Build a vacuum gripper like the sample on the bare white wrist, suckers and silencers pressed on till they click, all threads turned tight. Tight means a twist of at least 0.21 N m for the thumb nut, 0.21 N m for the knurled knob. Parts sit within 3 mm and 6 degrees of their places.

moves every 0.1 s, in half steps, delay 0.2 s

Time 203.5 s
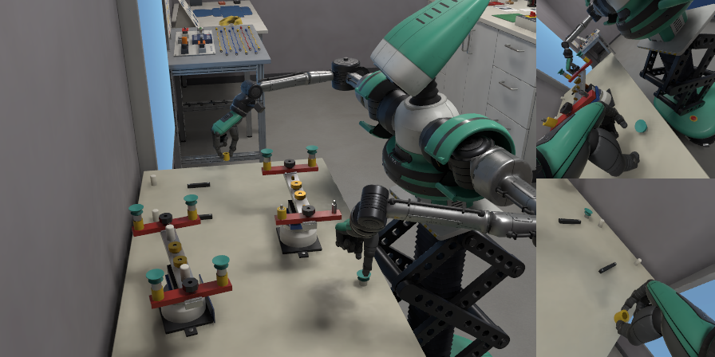C526 R464683667500600500410500456005t515533624i516563625m506543570r490540562l479539556e564634708 L548679501501600501510501401029t515484624i515423625m507457574r490460566l479461559e628633459

R517396461
R526408444500504500500m500500497r500501497l500501498
R533424428500506498500
R538438414500506498500
R540452406500506500500t503516495m500501499r500501499l500501499
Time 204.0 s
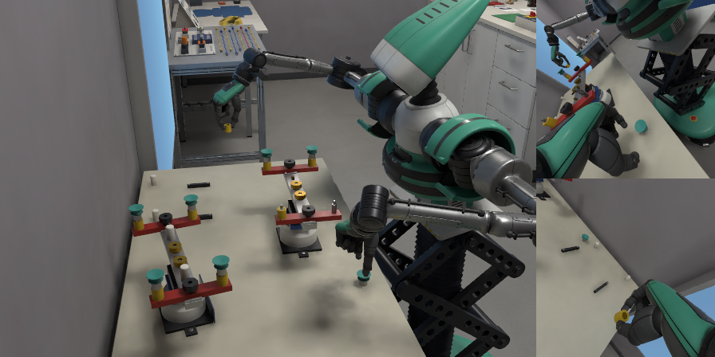C526 R468656659499600500409499458005t515533624i516563625m506543565r490541558l479540553e561632708 L548679501501600501510501401029t515484624i515423625m507457574r490460566l479461559e628633459

R543462401500506500500
R545470399498506498500e455490483
R547476399498506498500m500501499r499501499e451482479 Le500496500
R547480397500506500500e444480474
R547486397500508500500e434482464
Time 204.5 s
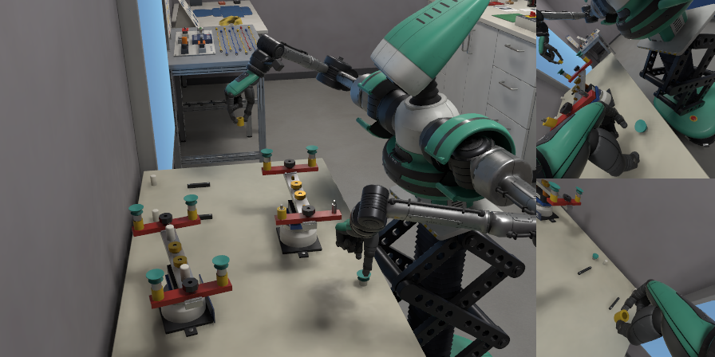C526 R480644635500600500407500464005t515534624i516563625m506544563r490542557l478541551e552631704 L548679501501600501510501401029t515484624i515423625m507457574r490460566l479461559e628633459

R547488397500508498500e429478455
R545490397500506500500e427474445
R547490395500506500500e426470437
R549494395500506498500e427464427
R547494397500508498500
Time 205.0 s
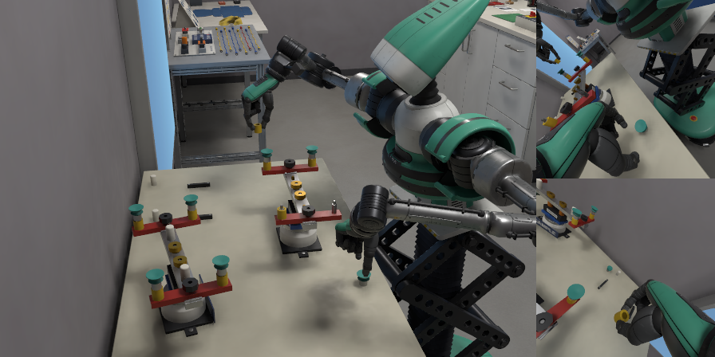C526 R494640609500600501405500470006t515534624i516563625m506545562r489543556l478541551e536625693 L548679501501600501510501401029t515484624i515423625m507457574r490460566l479461559e628633459

R547496397498508500500
R547496395498506500500
R547498395500506500500e463442397
R549500395500506500500e481428399
R549500397498508500500e495426397
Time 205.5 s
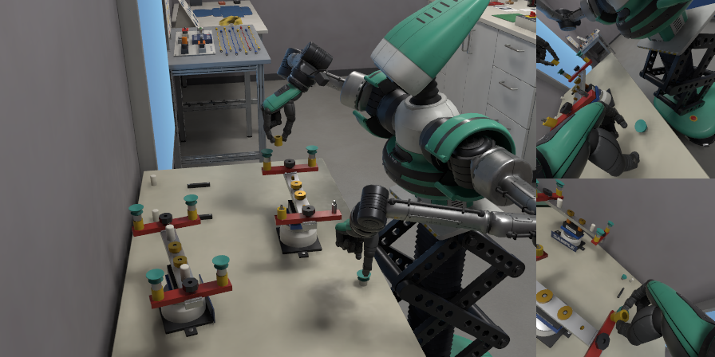C526 R507639582500600500403500476006t515534624i516563625m506545562r489543556l478541551e520616670 L548679501501600501510501401029t515484624i515423625m507457574r490460566l479461559e628633459

R549500397498508500500e501436394
R547500397500506500500e511440390
R547504397500506500500e513458387
R547508397498506500500t504515495e525460391
R547510397498506500500e537462392
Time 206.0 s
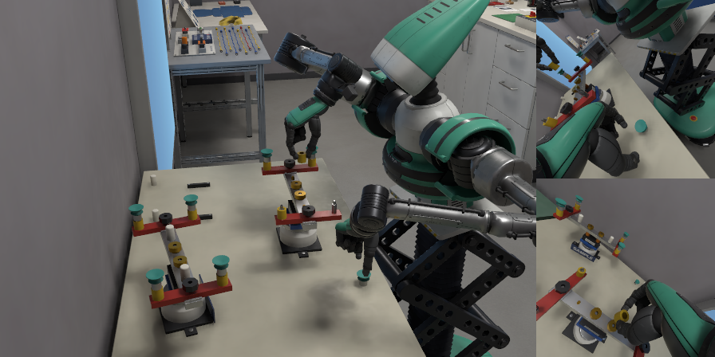C526 R521640556500600501402501482006t515534624i516563625m506545562r489543556l478541551e519598641 L548679501501600501510501401029t515484624i515423625m507457574r490460566l479461559e628633459

R544514407498506500500e537478398
R539520418498506500500e532492412
R528526440498504500500e530490436
R514532467e522490465
R505526490
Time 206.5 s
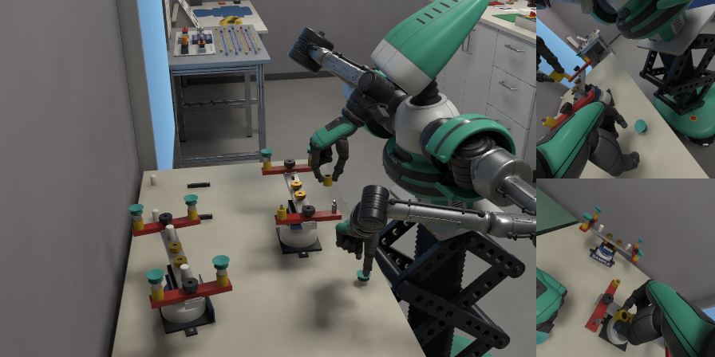C526 R534643531501600501401501489006t517533624i516563625m506545562r489543556l478541551e529591614 L548679501501600501510501401029t515484624i515423625m507457574r490460566l479461559e628633459

hold
R500502502
hold
hold
hold
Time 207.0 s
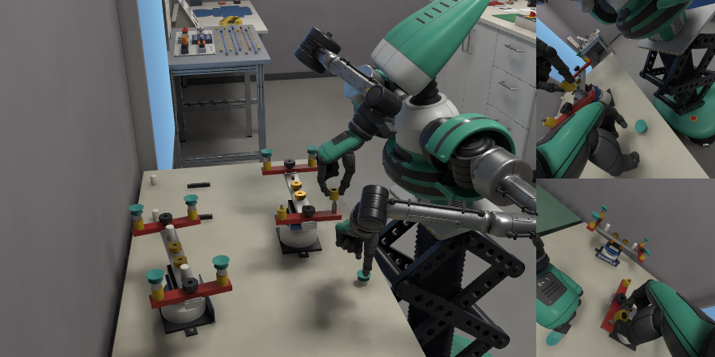C526 R536649527501600501401501489006t517533624i516563625m506545562r489543556l478541551e532590610 L548679501501600501510501401029t515484624i515423625m507457574r490460566l479461559e628633459

R504500502504500502500
R504502504
R502506502
R500510502
R500512500
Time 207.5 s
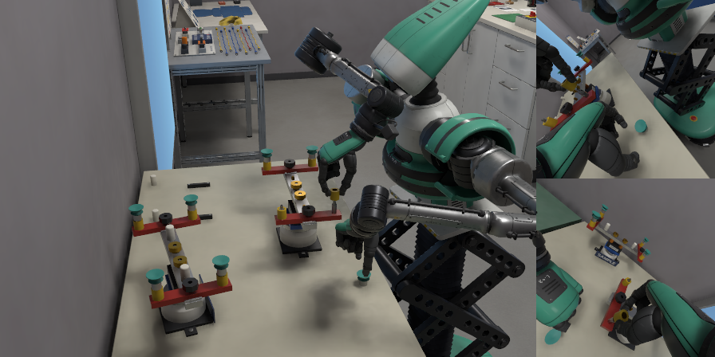C526 R537649527500600502401500489006t517533624i516563625m506545562r489543556l478541551e532590609 L548679501501600501510501401029t515484624i515423625m507457574r490460566l479461559e628633459

R502512500t501516495
R502512500
R500510500
R500510500
R500510500
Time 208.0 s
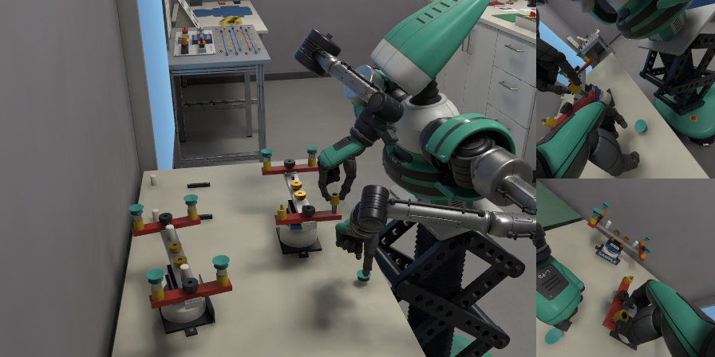C526 R537652527500600502401500489006t516534624i516563625m506545562r489543556l478541551e532591609 L548679501501600501510501401029t515484624i515423625m507457574r490460566l479461559e628633459

R500512502
R500512502
R500510500
R500510500
R500512500
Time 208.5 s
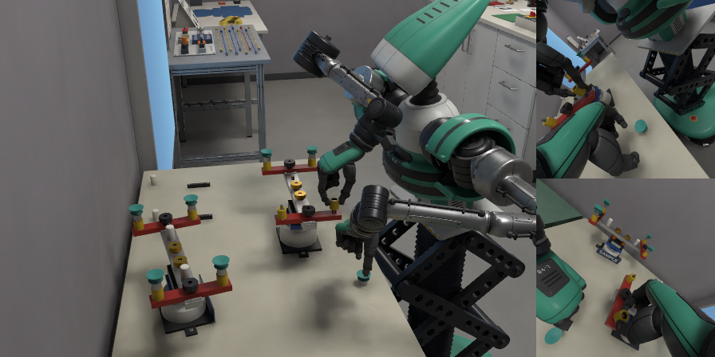C526 R537655527500600502401500489006t516534624i516563625m506545562r489543556l478541551e531592608 L548679501501600501510501401029t515484624i515423625m507457574r490460566l479461559e628633459

R502512500e490516495
R502510500e486522495
R500508502e488518497
hold
hold
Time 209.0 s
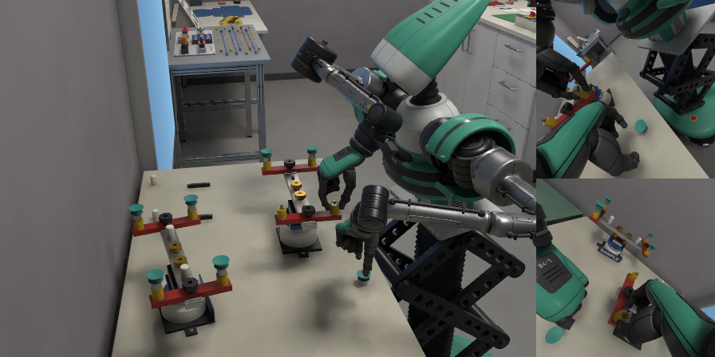C526 R537658527500600502401500489006t516534624i516563625m506545562r489543556l478541551e529595607 L548679501501600501510501401029t515484624i515423625m507457574r490460566l479461559e628633459

R500502500
hold
Rt501508498i500492498
R500500500t501500500i500500501
Rt500499500i500501500
Rt500499500i501501500
Rt500498500i500502499
